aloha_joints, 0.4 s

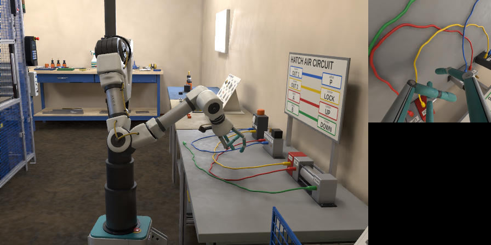R joints 9 27 3 119 55 -92 -30, 553 -253 90, 40 48 -78, 50 60 63, 53, tips 0 53 154, 19 12 200, -19 11 200. Torso joints 422. Base. Camera 402 -1666 545, -5 97 -23, 100 5 1
[0.152, 0.477, 0.057, 2.076, 0.962, -1.607, -0.530, 0.30, 0.000, 0.053, 0.154, 0.019, 0.012, 0.200, -0.019, 0.011, 0.200, 0.422, 0.000, 0.000, 0.000]

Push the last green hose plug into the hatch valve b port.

[0.101, 0.444, -0.050, 2.207, 1.054, -1.672, -0.638, 0.30, 0.000, 0.053, 0.154, 0.019, 0.011, 0.200, -0.019, 0.011, 0.200, 0.422, 0.000, 0.000, 0.000]
